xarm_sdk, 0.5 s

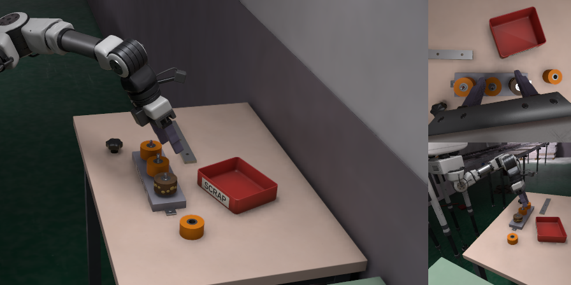R 744 -47 111, 41 -9 -91, 16 -97 17, 63. Camera 330 -1386 882, 32 82 -48, 94 -33 5
arm.set_servo_cartesian([744.2, -46.9, 111.1, 169.4, -22.7, 13.6])
arm.set_gripper_position(486)

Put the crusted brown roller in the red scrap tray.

arm.set_servo_cartesian([717.5, -105.6, 81.2, 179.1, -32.8, -11.8])
